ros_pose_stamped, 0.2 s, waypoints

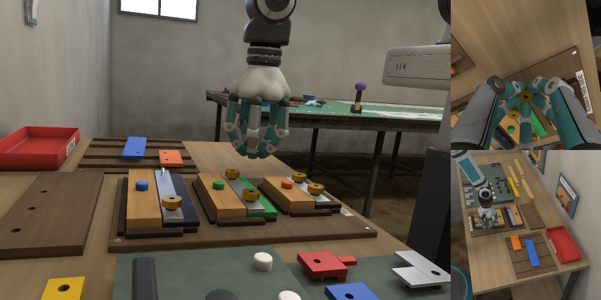R 473 -18 61, 1 0 -100, -19 98 0, 19, tips 0 -17 146, 16 -6 146, 10 13 146, -11 14 146, -16 -6 146. Base. Camera 672 543 195, -24 -94 -23, -97 23 8
pose: {position: {x: 0.4727, y: -0.0184, z: 0.0610}, orientation: {x: -0.097, y: 0.995, z: 0.001, w: 0.003}}
gripper: {position: 0.0186}
thumb: {thumb_x: 0.0000, thumb_y: -0.0171, thumb_z: 0.1456}
index: {index_x: 0.0162, index_y: -0.0061, index_z: 0.1459}
middle: {middle_x: 0.0104, middle_y: 0.0134, middle_z: 0.1459}
ring: {ring_x: -0.0107, ring_y: 0.0142, ring_z: 0.1456}
little: {little_x: -0.0162, little_y: -0.0057, little_z: 0.1455}
base: {forward: 0.0000, left: 0.0000, turn_left: 0.000}

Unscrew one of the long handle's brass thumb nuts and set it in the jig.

pose: {position: {x: 0.4461, y: -0.0223, z: 0.0410}, orientation: {x: -0.018, y: 1.000, z: 0.002, w: -0.001}}
gripper: {position: 0.0045}
thumb: {thumb_x: -0.0010, thumb_y: -0.0091, thumb_z: 0.1416}
index: {index_x: 0.0062, index_y: -0.0011, index_z: 0.1399}
middle: {middle_x: 0.0044, middle_y: 0.0054, middle_z: 0.1408}
ring: {ring_x: -0.0037, ring_y: 0.0042, ring_z: 0.1396}
little: {little_x: -0.0062, little_y: -0.0037, little_z: 0.1405}
base: {forward: 0.0000, left: -0.0006, turn_left: 0.000}
